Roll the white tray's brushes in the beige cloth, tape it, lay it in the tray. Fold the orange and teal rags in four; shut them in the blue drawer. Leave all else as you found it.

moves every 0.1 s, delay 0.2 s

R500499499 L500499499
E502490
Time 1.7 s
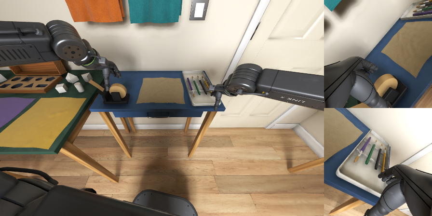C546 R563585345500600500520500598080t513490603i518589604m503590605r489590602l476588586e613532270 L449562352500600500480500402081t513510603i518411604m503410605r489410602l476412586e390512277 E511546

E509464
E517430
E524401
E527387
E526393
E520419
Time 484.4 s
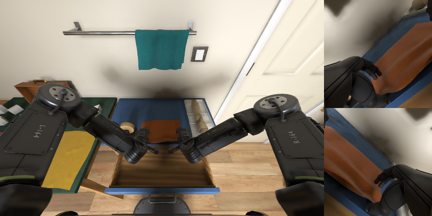C546 R525637329499597525500475597050t512508604i520571605m505571605r492534555l482533550e585556305 L479637329500597526500526403050t513492604i520429605m505429605r492466555l482467550e424550309 E500546

R502481503505501499500e465458510 L499481503505500500500e522471502
R502481504504500499500e480469503 L499484504e512480500
R501484504e493482499 L500490503
Re499491499 L501496501501500500500
R500496500501500500500
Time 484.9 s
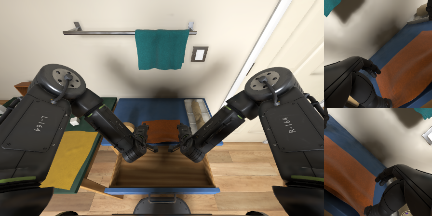C546 R526630330500595532500468595054t512506604i520573605m505573605r492534555l482533550e574540309 L478630330501595531500531405055t513495604i520427605m505427605r492466555l482467550e433539311 E500546

hold
hold
hold
L500499499
hold
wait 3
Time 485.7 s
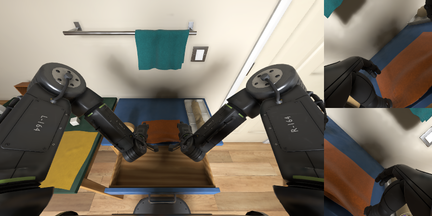C546 R526629330500595532500468595054t512506604i520573605m505573605r492534555l482533550e574539309 L479630330501595531500531405055t513495604i520427605m505427605r492466555l482467550e433539311 E500546

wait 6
R499499501501497500500 L500499500500503500500
R498498504501494500500e507499498 L501498500499506501500e491500497
R497496509500490500500e514496495 L502497501499509501500
R496495512499486499500e520495493 L503496502498512501500e481497494
R495494515498483499500e522493491 L504495503498514500500e479495493
R494495516498481499500e524495490 L505495503497516500500e477495492
R493495516497481499500e524497490 L505496502497517501500e480494492
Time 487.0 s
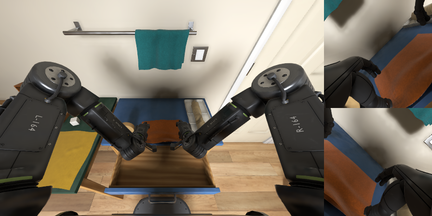C546 R524628334496595532488468594054t512506604i520573605m505573605r492534555l482533550e579538307 L479629331503596529489529405055t513495604i520427605m505427605r492466555l482467550e427538309 E500546

R493495516497481499500e522499490 L505496501497517501500e482495493
R493497515497481499500e515497493 L506497501497517501500e481497492
R492497515497481499500 L507498500496518501500e480500492
R491499514496481499500 L507498499496518502500e481502492
R490498514496481498500 L507498499496518502500e484502493
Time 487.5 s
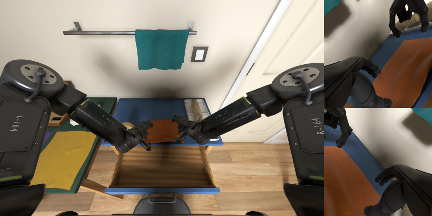C546 R521627341490596525461473588054t512506604i520573605m505573605r492534555l482533550e587536303 L482628332508597523465525410055t513495604i520427605m505427605r492466555l482467550e419536306 E500546

R490498513496481497500 L508498499496518502500e487501494
R489498512496481497500 L509499499495518502500e489501495
R489499512496481496500 L509499498495518503500e494499497
R488499512496481496500 L509498498496518503500e503494500
R488499512496481496500 L510498498496518503500e509490502
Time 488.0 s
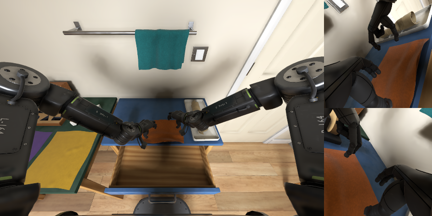C546 R517626347488598516436480575054t512506604i520573605m505573605r492534555l482533550e584532304 L486628332509599514441517421055t513495604i520427605m505427605r492466555l482467550e413536303 E500546

R487499511496482496500 L510499498496518503500e515488504
R487499510497481496500 L511499498497518503500
R487498509498481496500 L511499497497518503500
R487499508499481497500 L510499497498518503500
R487500507500481497500 L511500497498518503500
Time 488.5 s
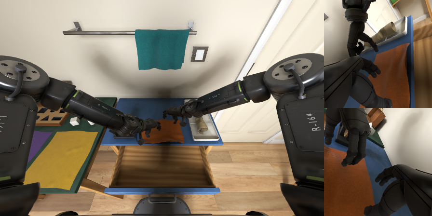C546 R511626352491599507417488554054t512506604i520573605m505573605r492534555l482533550e577533306 L490628331507600506421510439055t513495604i520427605m505427605r492466555l482467550e419531305 E500546

R487501507501481497500 L511500498498518503500
R487502507502481496500 L511502498499518503500
R487504506502481496500 L511503498499517503500
R487505505502482496500 L511505497499517502500
R487506504503482496500 L512506496499517502500
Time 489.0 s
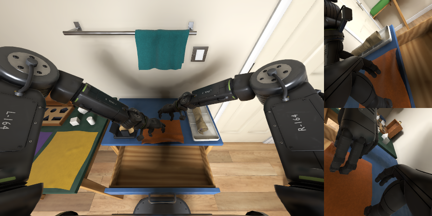C546 R506627355494600505404493528054t512506604i520573605m505573605r492534555l482533550e572538309 L495628330504600502407504463055t513495604i520427605m505427605r492466555l482467550e426529306 E500546

R488507504503482496500 L512506496499516502500
R489507503504484497500e486520505 L511505497500514502500
R491507501503486497500e490519503 L509505497500512502500
R493505500503490498500e494516502 L506504498500509501500
R495503500502493499500e497514501 L505503498500506501500
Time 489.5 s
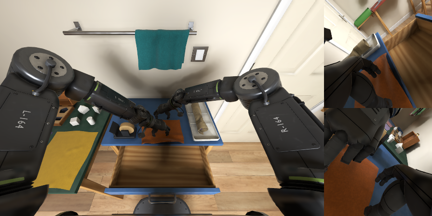C546 R501630358498600508400498502054t512506604i520573605m505573605r492534555l482533550e565545311 L500631329501600500401501486055t513495604i520427605m505427605r492466555l482467550e433530308 E500546

hold
hold
L500499499500501500500
hold
L500499499
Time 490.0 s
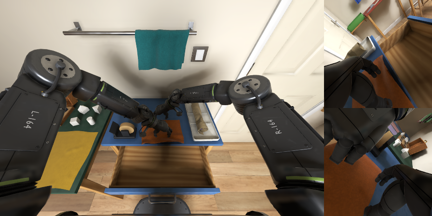C546 R499632358499599510400500493054t512506604i520573605m505573605r492534555l482533550e565548311 L501632328500600500400500493055t513495604i520427605m505427605r492466555l482467550e435531309 E500546

hold
Le496504500
Le493507500
Le490509500
Le488511500
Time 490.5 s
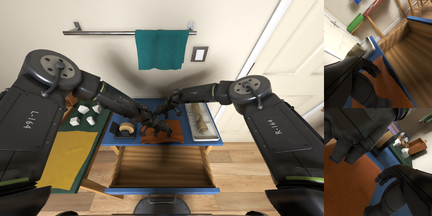C546 R499631358499599510400500493054t512506604i520573605m505573605r492534555l482533550e565548311 L501632328500600500400500494055t513495604i520427605m505427605r492466555l482467550e434532309 E500546

Le487513500
Le486516500
Le483518499
Le479522498
Le477529497
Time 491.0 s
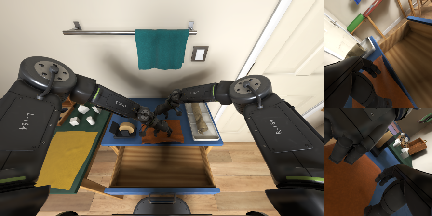C546 R499631358499599510400500493054t512506604i520573605m505573605r492534555l482533550e565548311 L501632328500600500400500494055t513495604i520427605m505427605r492466555l482467550e428536309 E500546

L500500499e473538495
Re499502500 Le471545492
Le470553488
Le474558485
Le481560483
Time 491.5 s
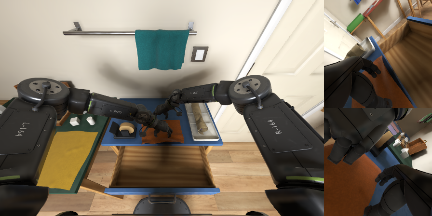C546 R499631358499599510400500493054t512506604i520573605m505573605r492534555l482533550e565548311 L501632328500600500400500494055t513495604i520427605m505427605r492466555l482467550e417552307 E500546

Le487546485
L499499500
hold
L501499499
hold
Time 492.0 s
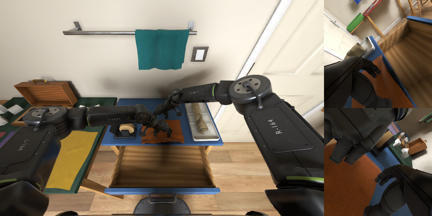C546 R499631358499599510400500493054t512506604i520573605m505573605r492534555l482533550e565548311 L501632328500600500400500493055t513495604i520427605m505427605r492466555l482467550e412568302 E500546

hold
R500501499 L501501499
R500503499 L501503499
R500506499e499510501 L501506499
R501508499e500513500 L500508499e502504500
R501510499e500514500 L500510499e504507500
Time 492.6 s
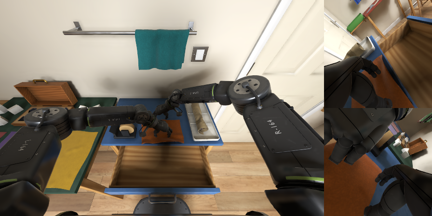C546 R499632358499599510400500493054t512506604i520573605m505573605r492534555l482533550e565549311 L501633328500600500400500493055t513495604i520427605m505427605r492466555l482467550e412569302 E500546

R501511499e498513500 L501511499
R500512499e495513501 L501512499
R500512499e496512500 L501511498
R500510499e497512500 L500510499
R500508499e499511499 L501508499
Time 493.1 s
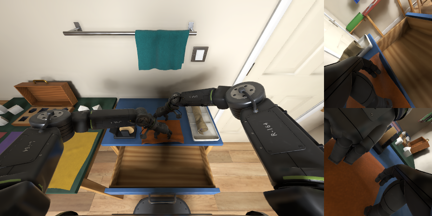C546 R499638358499600510400500493054t512506604i520573605m505573605r492534555l482533550e564554311 L501638328500600500400500494055t513495604i520427605m505427605r492466555l482467550e413572301 E500546

R500506499e501511498 L501506499
R500504499e500510499 L501504499
Re500506499
hold
L500502499
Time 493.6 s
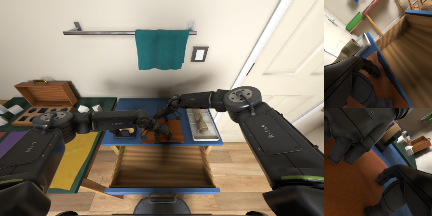C546 R499640358499599510400500493054t512506604i520573605m505573605r492534555l482533550e565558311 L502640329500600500400500493055t513495604i520427605m505427605r492466555l482467550e414573301 E500546

Ri500501500
Rt501499500
Rt501504500i500497500m500497500 Lt500495500i500503500m500502500
Rt501510500i500492500m500492500 Lt500490500i500509500m500508500
R500501499500500499500t500513500i500488500m500488500 Lt500486500i500513500m500512500
Rt500512500i500488500m500488500 L499502499t500487500i500512500m500512500
Rt500501500i500499500m500499500 Lt500498500i500501500m499500500
R501501499t501505499i500497499m500498499r500500499l500500499 Lt501494499i500502499m500501499r500500499l500500499
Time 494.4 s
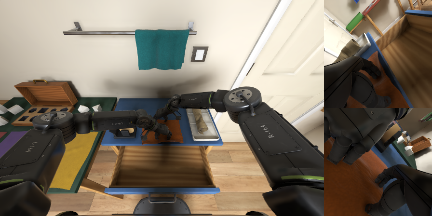C546 R499640358499599510400500493038t512514604i520566605m505564605r492534555l482533550e564558311 L502640329500600500400500493038t512486604i520436605m505436605r492466555l482467550e414573302 E500546

Rt501510498i500494499m500496499r500500497l500500498 Lt501490498i500505499m500504499r500500497l500500498
L500502499
Rl501500498 Ll501500498
Rt500505499i500495499m500496499r500500498l501500498 Lt500495499i500504500m500503500r500500498l501500498
Ri500496500r500500498 Lt500496500i500504500m500503500r500500498
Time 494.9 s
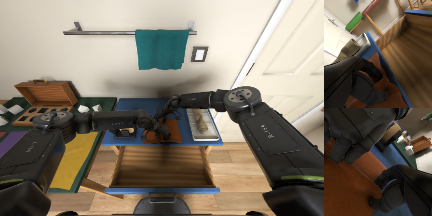C546 R499640358499600510400500493020t513525603i520560605m505557604r492534553l482533548e564557311 L502640329500600500400500493022t513476603i520442604m505441604r492467553l482467548e414573301 E500546

Rt500503500i500496500m500497500r500500498l500500498 Lt500496500r500500498l500500498
Rt500503500i499497500m500498500r500500498l500500498 Lt500496500i500504500m500503500r500500498l500500498
Ri499497500m500498500r500500498 Lm500503500r500500498
Rt500501500r500501498l500500498 Lt500499500m500502500l500499499
Rt500498501m500500501l500501499 Lt500501500r499499499
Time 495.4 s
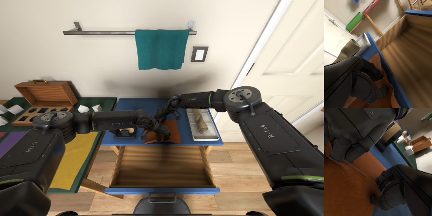C546 R499640358499600510400500493012t513529603i519555605m505553604r492534549l482533544e564557311 L502640329500600500400500493013t513472603i520446605m505446604r492467549l482467544e414573301 E500546

Ri500499500 Lr499498500
Rt499497501r500501501l500501501 Lt500502501m500500501r499499501l500499501
Rr500500502l500500502 Lt500502501i500500501r500499502l500500502
Rr500500503 Lt500502501r500500502
Rt500498500l500499502 Lr500500502l500501502
Rr500500502l500499502 Li500501500r500501502
Rt500501500i500499500m500499500r500500502 Lt500498500i500502500m500502500r500500502l500500502
Rt501510497i500495499m500495498r500500501 Lt501489497i499506498m500505498r500500501l501500501
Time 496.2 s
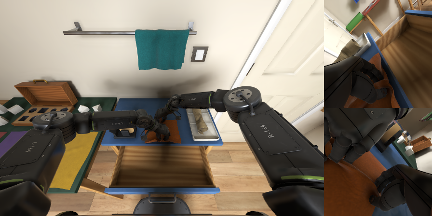C546 R499640358499599510400500493015t513526604i519555605m505553605r492534552l482533547e564557311 L502640329500600500400500493015t513474604i520446605m505446605r492466552l482467547e414573302 E500546

Rt502518493i499490497m500491496r500500499l501501499 Lt502480493i499511497m499510496r500499499l501500499
Rt502522491i499488496m499490495r500500498l501501498 Lt503476490i498513496m499512495r500500498
Rm499491496 Lr500500498l500500498
Rr500500498l500500498 Li499509497m500508497r500500498l500500498
Ri499493498r500500498l500500498 Lt503482492m500508497r500500498
Rt501516493m500492497 Lt503481491i499510496r500500498l500499498
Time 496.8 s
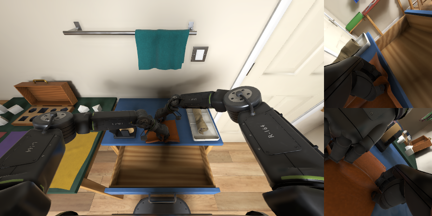C546 R499640358500599510400500493000t514535601i519548603m504548603r492534551l482534546e564557311 L502640329500600500400500493000t513466602i519453604m505452603r492466551l482467546e414573301 E500546

Ri499492498m500491497r499500498l500501498 Lt503480491i498510496m499509496r500499498
Rt501517492i499491497
Rm500490496r500501498 Lr500499498l500499499
R500498499t502518492i499491497m500490496r500501499 L500498499i498511496m500510496
R500495499 L500495499r500499499
R500491499r500501499 L500491499
R500487498t501519491i498490496m499489495 L500487499t503479490i498512495m499510495
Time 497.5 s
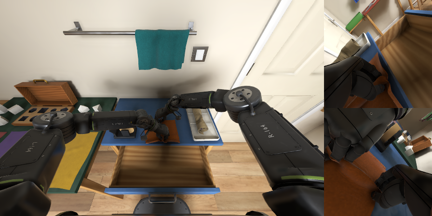C546 R499640358500599510400500493000t515535602i519548604m505547604r492535547l482535543e565557311 L501640329500600500400500493000t513466603i519453605m505453604r492465547l482465543e414573301 E500546

R501483498t501520490i498489496 L500484498500499500500
R501482498 L500482499
R501482498500499500500 L500482499
R500482499m500489495 L501483499
R500484499 L500485499
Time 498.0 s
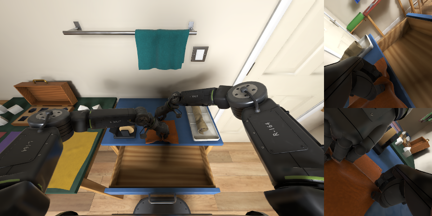C546 R499634358500599510400500493000t514535603i519547605m505547604r492536547l482535543e566552311 L501634328500600500400500493000t513466603i520454605m504454604r492464547l482465543e412570301 E500546

R500486499 L500487499
R500490498t501521490m499488494 L500490499
R500493498i498489495 L500493499
R501496499
Ri498488495 L500498499
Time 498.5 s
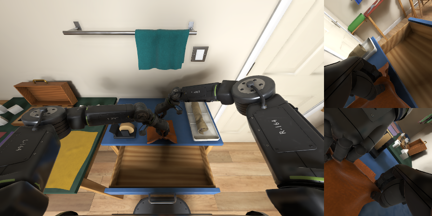C546 R499628358500599510400500492000t515535603i519547605m507547605r492536547l482535543e567548311 L501629328500600500400500493000t513466603i520454605m504454604r492464547l482465543e411567302 E500546

hold
R500499499t501522489
hold
Le502496502
L501499498e504477507
Le510460512
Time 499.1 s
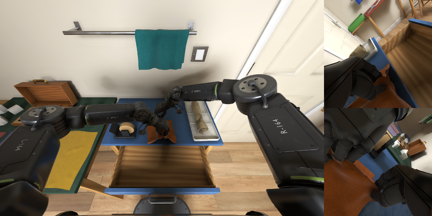C546 R499628358500600510400500492000t515535603i519547605m508547605r492536547l482535543e567548311 L501628328500600500400500493000t513466603i520454605m504454604r492464547l482465543e411567302 E500546

Le518448515
hold
Re499502500 Le526449511
Le530450509
Le531452507
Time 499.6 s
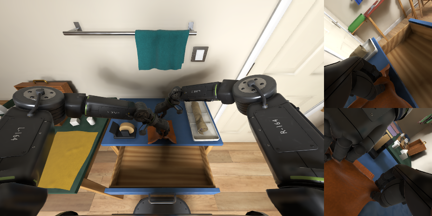C546 R499628358500600510400500492000t515535603i519547605m508547605r492536547l482535543e567548311 L502629328500600500400500493000t513466603i520454605m504454604r492464547l482465543e417550306 E500546

L499500500e527469504
Le521478502
Le517483501
Le515488501
Le513491501
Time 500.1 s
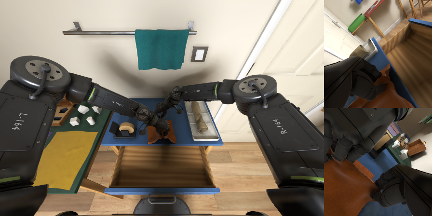C546 R499627358500600510400500492000t515535603i519547605m508547605r492536547l482535543e567548311 L501628328500600500400500493000t513466603i520454605m504454604r492464547l482465543e428533308 E500546

Le512493501
Le511492500
Le511493500
Le511493500
R500497499 L500497499
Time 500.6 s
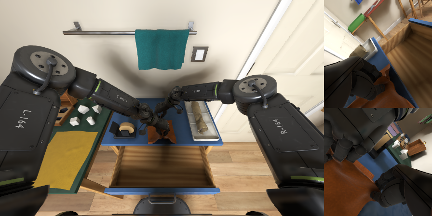C546 R499628358500600510400500492000t515535603i519547605m508547605r492536547l482535543e567548311 L501628328500600500400500493000t513466603i520454605m504454604r492464547l482465543e434528308 E500546

R500494499501500500500 L500494499
R500489498 L500489499
R501484498 L500484498
R501479497501500500500 L501479497
R502476497502500500500 L501476497
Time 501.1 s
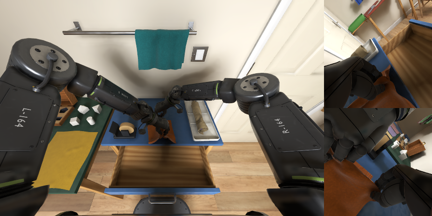C546 R499625358500599511400500492000t515535603i519547605m508547605r492536547l482535543e568545310 L501625328500600500400500493000t513466603i520454605m504454604r492464547l482465543e435525307 E500546

R502474496 L502475497
R503474495503501501500 L503474496
R504477491503501501500 L504477493
R506483486504501501500 L506483487500501500500
R508490480504501500500 L507490481
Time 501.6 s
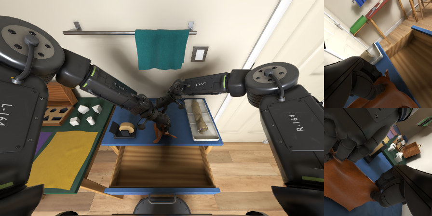C546 R500614356499599514400500493000t515535603i519547605m508547605r492536547l482535543e572537309 L502615327500600500400500493000t513466603i520454605m504454604r492464547l482465543e436516303 E500546

R509495477 L508495477501501500500
R508498475503500500500 L507497475501501500500
R508499474502500500500 L507498474501501500500
R508499474502500500500 L507499474501501500500
R507499474502501500500 L507499474501501500500
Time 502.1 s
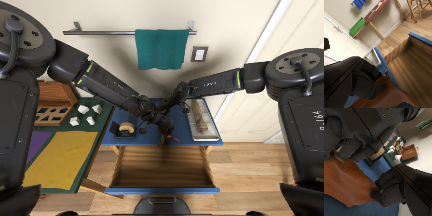C546 R503612347499598519400500494000t515535603i519547605m508547605r492536547l482535543e577529305 L505612318500600501400500494000t513466603i520454605m504454604r492464547l482465543e437512302 E500546

R507499474502501500500 L507499474501501500500
R507500474 L506499474501501500500
R507500474501501500500 L506499474501501500500
R507500474502501500500 L505499474501501500500
R505499475 L505500476501501500500
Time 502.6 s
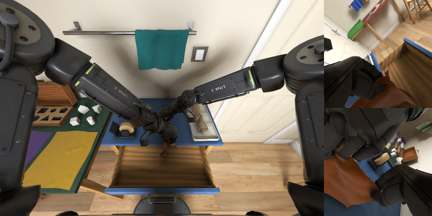C546 R507612337499597522400500496000t515535603i519547605m508547605r492536547l482535543e579521301 L508612308499600503400500495000t513466603i520454605m504454604r492464547l482465543e439510301 E500546

R504499479502500500500 L504500479501501500500
R504500482501500499500e498491496 L503500482
R501502480500499500500e505500498 L502499484501501500500
R493504470497495501500e543546501 L502500484
R499501480501499501500e571585495 L501500483
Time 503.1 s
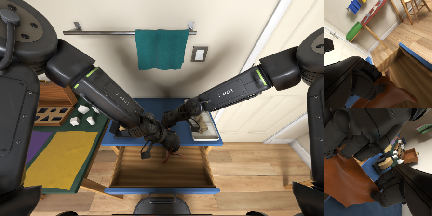C546 R508612327499597524400500495000t515535603i519547605m508547605r492536547l482535543e578515299 L510612298499600505400499497000t513466603i520454605m504454604r492464547l482465543e442509301 E500546

R508499492505504500500e570594489 L502502483501500500500
R513502495507507499500e552586483 L503504481501501500500
R508506485505505500500e533575482 L502507478e504505504
R504510479504503500500e523572480 L500510477502502500500e506514509
R503512479504502500500e516565479 L499512477e507517511
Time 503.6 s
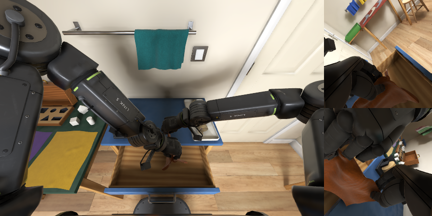C546 R509613320499596527400500497000t515535603i519547605m508547605r492536547l482535543e601548295 L510613292499600506400499498000t513466603i520454605m504454604r492464547l482465543e443510302 E500546

R502513481504501500500e509554480 L500513480502502500500
R502513484503501500500e505544482 L500512483
R500510488502501500500e501530488 L500509487
R500507491501501500500e502519491 L499506490
R499504494501501500500 L499503494
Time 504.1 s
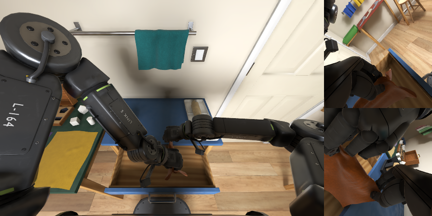C546 R511619313500595532400500499000t515535603i519547605m508547605r492536547l482535543e606571287 L511618284499600508400499500000t513466603i520454605m504454604r492464547l482465543e446518306 E500546

hold
hold
hold
hold
hold
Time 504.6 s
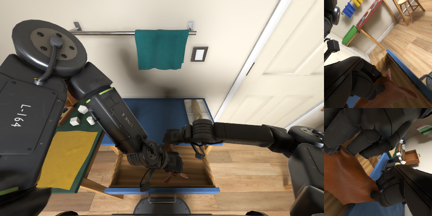C546 R511620312500595533400500500000t515535603i519547605m508547605r492536547l482535543e606574285 L511619283500600508400500500000t513466603i520454605m504454604r492464547l482465543e447519306 E500546

L499500499
R498499499
hold
L499500499
hold
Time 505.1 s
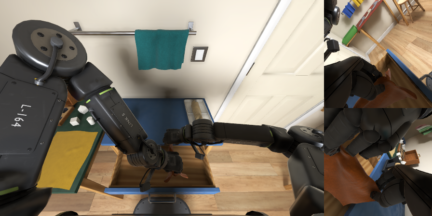C546 R511620312500595532400500500000t515535603i519547605m508547605r492536547l482535543e606574286 L511619283500600508400500500000t513466603i520454605m504454604r492464547l482465543e447519306 E500546

hold
hold
hold
hold
hold
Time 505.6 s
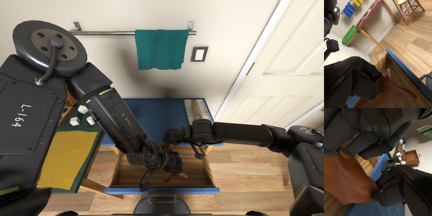C546 R510620312500595532400500500000t515535603i519547605m508547605r492536547l482535543e606574286 L511620283499600508400500500000t513466603i520454605m504454604r492464547l482465543e447519306 E500546

hold
hold
hold
hold
hold
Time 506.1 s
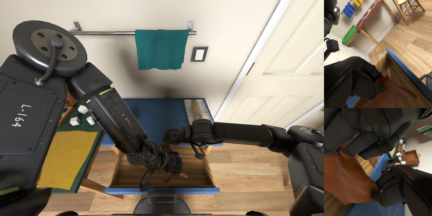C546 R511620312500595532400500500000t515535603i519547605m508547605r492536547l482535543e606574286 L511620283499600508400500500000t513466603i520454605m504454604r492464547l482465543e447519306 E500546

hold
hold
R503500499 L503500499501500498500
R508500499e507503491 L507500499501500496500e493513505
R514501499e511504485 L513501499500500494500e488524509
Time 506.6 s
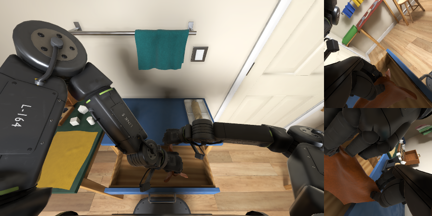C546 R511620312500595532400500500000t515535603i519547605m508547605r492536547l482535543e606574286 L511620283500600508400500500000t513466603i520454605m504454604r492464547l482465543e447520307 E500546

R519502499e514502482 L517502499500500492500e485532511
R522504499 L520504499500500490500e483540512
R523505499 L522505499501500489500e483547511
R523506499 L522506499500500488500e481551509
R523506499 L521507499500500488500e481553506
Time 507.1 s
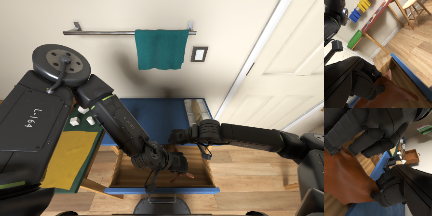C546 R519621312500595533400500500000t515535603i519547605m508547605r492536547l482535543e612573278 L519621283512599509401512500000t513466603i520454605m504454604r492464547l482465543e441533311 E500546

R522507500 L520508500500500488500e484553503
R522508500 L520509499501500488500e486551500
R521510499 L519510499500500488500e490548497
R521511499 L519512499500500488500e492546495
R520513499 L519514499500500488500e493548492
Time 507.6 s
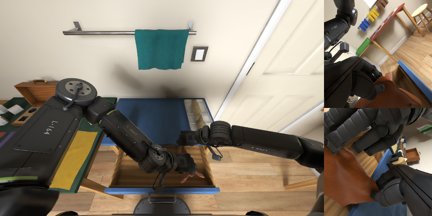C546 R529624312500595533400500500000t515535603i519547605m508547605r492536547l482535543e619570270 L529624283528596509404528500000t513466603i520454605m504454604r492464547l482465543e436555312 E500546

R519515500 L518516499500500488500
R518517500 L517517499500500488500
R518518500 L516519499500500489500
R516518499 L513518499501500490500
R513515499 L511516499501500491500
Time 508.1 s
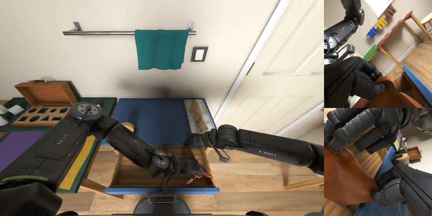C546 R537631312500595533400500500000t515535603i519547605m508547605r492536547l482535543e622568264 L538631283544589508410544500000t513466603i520454605m504454604r492464547l482465543e433575308 E500546

R508511499 L507512499501500493500
R505508499 L505508498500500495500
L502505499
hold
hold
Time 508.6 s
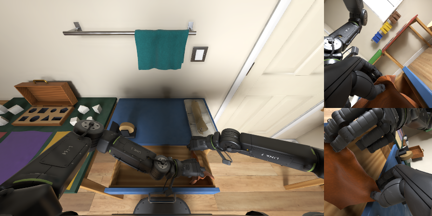C546 R542636312500595533400500500000t515535603i519547605m508547605r492536547l482535543e623569262 L541637283552585508415552500000t513466603i520454605m504454604r492464547l482465543e431588302 E500546

L499499499
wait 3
R499502500 L499502499
R499505500 L499505499
R499509499 L499509499
R499512499 L499511499
